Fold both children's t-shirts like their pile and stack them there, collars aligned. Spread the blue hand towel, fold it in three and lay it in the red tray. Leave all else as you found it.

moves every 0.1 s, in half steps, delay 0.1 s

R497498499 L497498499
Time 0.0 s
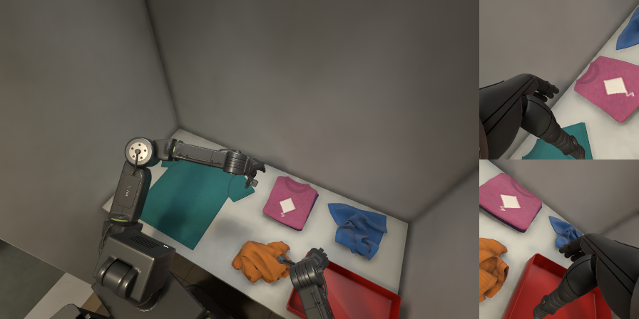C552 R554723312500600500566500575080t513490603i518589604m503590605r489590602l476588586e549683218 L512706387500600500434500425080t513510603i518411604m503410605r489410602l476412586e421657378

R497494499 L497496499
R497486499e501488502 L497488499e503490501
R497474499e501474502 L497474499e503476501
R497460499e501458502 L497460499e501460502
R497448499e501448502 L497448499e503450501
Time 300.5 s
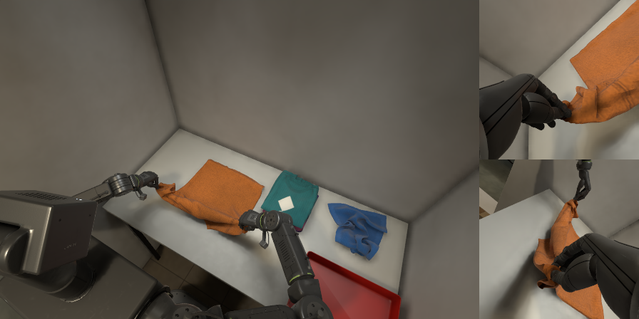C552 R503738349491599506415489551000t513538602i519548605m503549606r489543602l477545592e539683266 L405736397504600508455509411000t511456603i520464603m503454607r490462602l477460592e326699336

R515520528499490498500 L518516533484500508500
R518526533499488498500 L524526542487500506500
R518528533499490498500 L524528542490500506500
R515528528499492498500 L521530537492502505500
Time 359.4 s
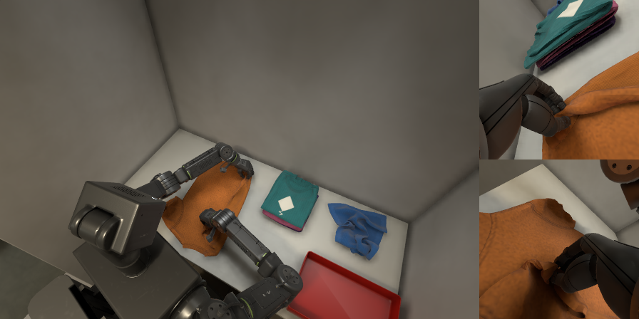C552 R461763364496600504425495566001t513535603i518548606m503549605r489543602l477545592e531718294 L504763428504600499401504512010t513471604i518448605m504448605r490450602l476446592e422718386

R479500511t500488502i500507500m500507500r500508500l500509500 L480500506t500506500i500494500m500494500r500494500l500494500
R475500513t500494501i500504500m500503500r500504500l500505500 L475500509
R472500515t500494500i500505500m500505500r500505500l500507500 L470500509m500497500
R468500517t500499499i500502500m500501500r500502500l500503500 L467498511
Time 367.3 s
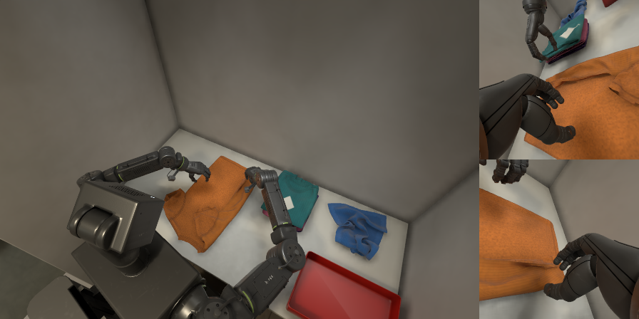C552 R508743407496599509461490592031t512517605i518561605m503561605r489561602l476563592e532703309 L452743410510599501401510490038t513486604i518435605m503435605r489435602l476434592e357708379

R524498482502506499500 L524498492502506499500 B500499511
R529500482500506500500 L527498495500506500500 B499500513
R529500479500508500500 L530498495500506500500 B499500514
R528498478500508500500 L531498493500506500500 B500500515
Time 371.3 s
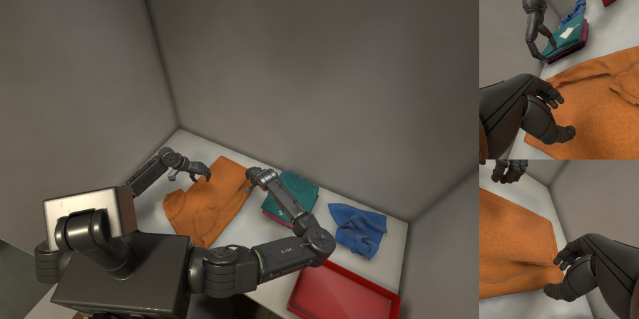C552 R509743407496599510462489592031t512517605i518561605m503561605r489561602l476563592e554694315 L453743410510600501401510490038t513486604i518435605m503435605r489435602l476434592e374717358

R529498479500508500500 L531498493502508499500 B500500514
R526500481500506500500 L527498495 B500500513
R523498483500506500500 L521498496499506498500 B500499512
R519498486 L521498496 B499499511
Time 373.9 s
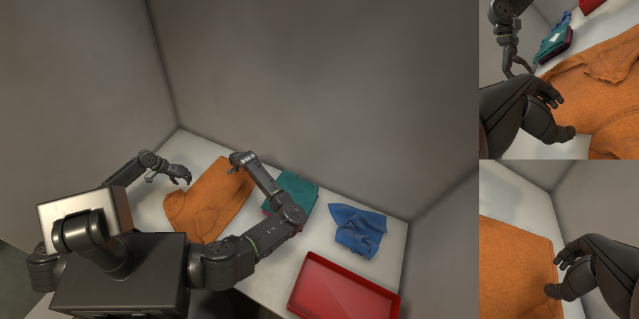C552 R489745431496600508458492591031t512517605i518562605m503561605r489561602l476563592e539701340 L430745407512599500401512501038t513486604i518435605m503435605r489435602l476434592e355712353

R436518571499496498500i500499500l500499500 L441516478500512500500e455488485
R435524569499494498500 L445518476500512500500
R438528567499494498500 L447518476498512501500
R448528556499494498500 L457518477497510499500
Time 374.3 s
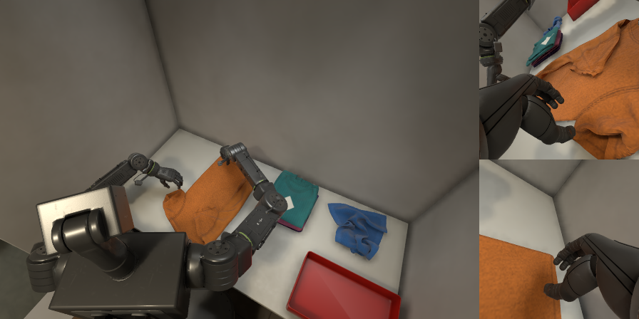C552 R478749444497600506455494589031t512517605i518561605m503561605r489561602l476563592e524703352 L420748403512599500401512507038t513486604i518435605m503435605r489435602l476434592e347710350

R461524543499496498500 L468514482498508501500e480496491
R477514524 L483508487500506500500e486494497
R489506509
hold
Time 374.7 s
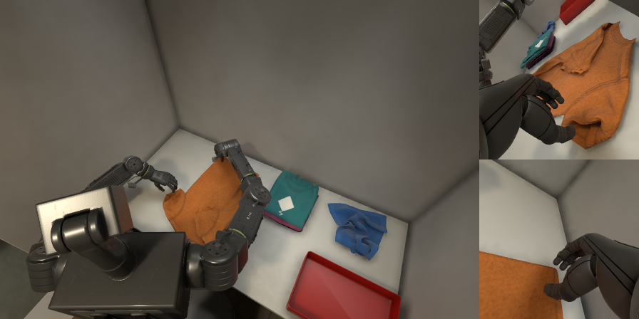C552 R471753451497600504453495588031t512517605i518561605m503561605r489561602l476563592e511702359 L415750401512599499401512512038t513486604i518435605m503435605r489435602l476434592e343710348

hold
L499500498
hold
R499504498499498498500 L500506496500502500500i500501500m500501500r500501500
R493514497499492498500 L499518491499506503500
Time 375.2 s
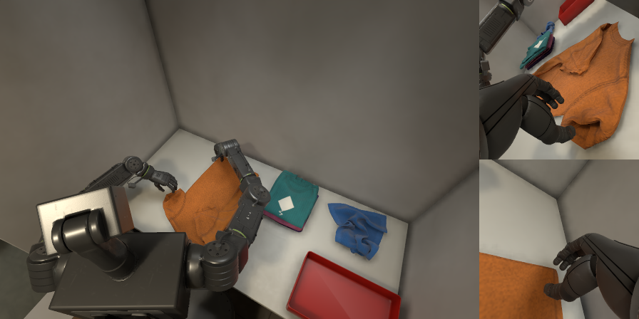C552 R471753451497600505453495588031t512517605i518561605m503561605r489561602l476563592e510702360 L415750401512599499402512512038t513486604i518435605m503435605r489435602l476434592e342710348

R486528497497488499500 L499534487501510506500t500498500r500502500l501502500
R482540497496484498500 L498548482503514508500t500492499i500504499m500502499
R483546496496484498500 L499554484504514510500t500498500i500501500m500501500l500501500
R486544497499484498500 L499550487501514509500t500493500i500504500m500503500
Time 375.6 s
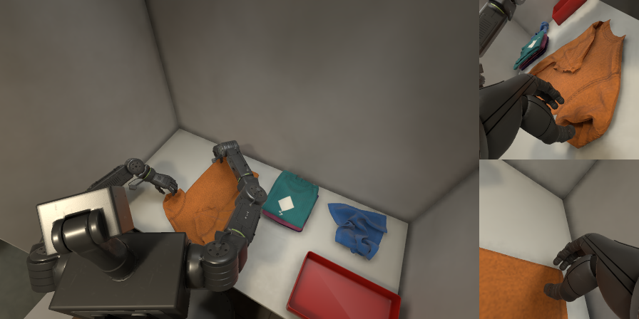C552 R469757451498600503448496585031t512517605i518561605m503561605r489561602l476563592e506703361 L414755399509600498402510517034t513483604i518437605m503436605r489436602l477435592e343711348

R492538495500488500500 L499544491501510506500t500503501i500499501m500500501e514498510
R495532496500490500500 L499538494501508506500e512494511
R497526495 L500530496502506503500m500499500e509492511
R497518495 L499520498502504503500e510498508
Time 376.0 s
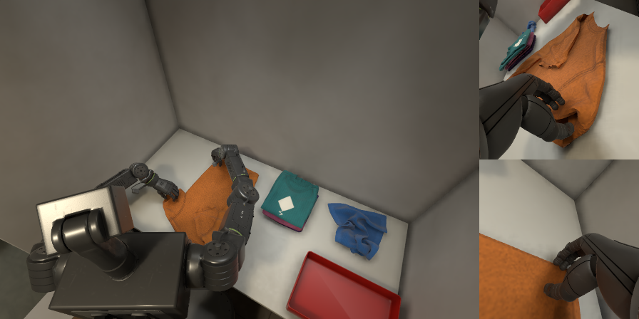C552 R467764451498600502441497581031t512517605i518561605m503561605r489561602l476563592e499704362 L414764397505600499403505524032t513482605i518438606m503437606r489437602l477435592e345712348

L499512498501502502500
R500506496t500501500
Rt501501500
Lt500501500
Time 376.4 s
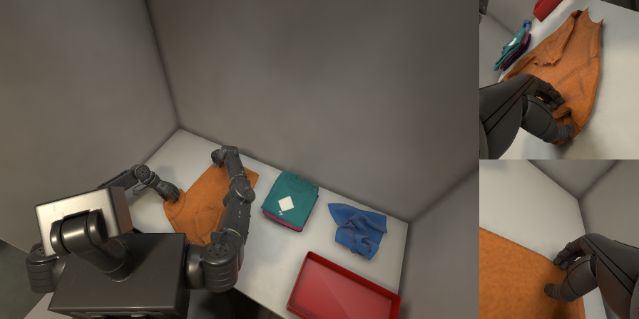C552 R467766451499600502440498580030t512518604i518561605m503561605r489561602l476563592e497704363 L414766397503600499404504526033t512483604i518437606m503437605r489437602l477435592e346711349

hold
Rt502501500 Li500500499
Rt501500500r500498500l500499500 L502504499t501500500i500502499r500503500l500502500
R501504494t501505500i500497500m500499500r500494500l500494500 L503504498t500500501i500501500m500501500r500501500l500501500
R505504492t502511498i500495499m500497499 L505504497t500496500i500502500r500505500l500504500
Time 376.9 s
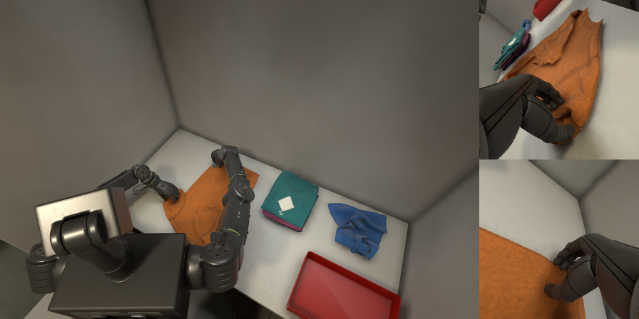C552 R467766451499600502440498580030t512517604i518561605m503561605r489561602l476562592e496703363 L414766397503600499404503526033t513483604i518438605m503437605r489437602l477435592e346711349

R505504490t502518496i499491498m500495499 L507504496t501488498i499505499m500503499r500505500l500505500
R505504490t503521493i499489497m500494498r500497500l501497500 L508504497t501479495i499510498m500505499r500505500l500505500
Rt502515495m500494499r500497500 L508504497t502479494i500511498m500506499r500503500l500504500
R506500491t501509497i500494498r500497500l500497500 L507502496t501485495i500509498m500506499r500503500l500504500
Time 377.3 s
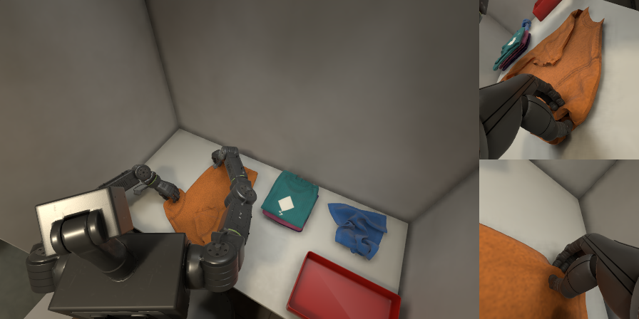C552 R467767450499600502440498580008t514533601i517552603m503556604r489555602l477556592e498705362 L415767397503600499403503526019t513473603i517443604m503440604r489443602l476441592e347712349

R505500490i500494499m500496500r500497500l500497500 L506500494t501491497i500508498m500505499r500504500l501504500
R505500490t500506498r500497500l500497500 L506500494m500504500r500504500l501504500
R505500490500500500500t500507498i500493499m500496500r500497500l500497500 L507500496t501493498i500507499m500504500r500504500l500504500
R505500490i500492498r500497500l500497500 L508500497t501492497i500508498m500504500r500503500l500503500
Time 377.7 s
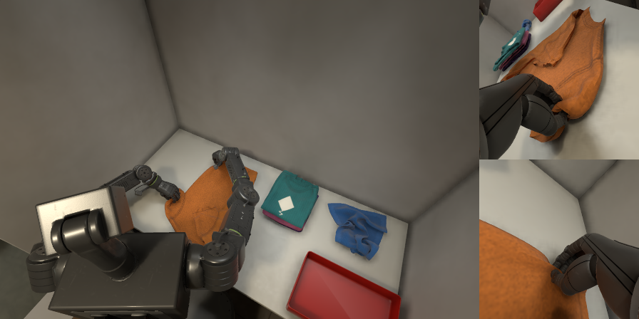C552 R468767450499600502440497580000t514538600i517550604m503551603r489551602l477553592e501705361 L416767397504600499403504526003t514463600i517449604m503447603r489447602l477445592e347712349

R507500489t501509497i500491497m500496499r500497500l500497500 L508500497t501491497i500509498r500503500l500503500
R505500490m500495499l500497500 L507500496t501490496i499510497m500504499r500503500l500503500
R505502490t501510496i500490497r500498500 L507500496r500503500
R506502491r500498500l500498500 L507500496t501489495i499510497m500504499l500502500
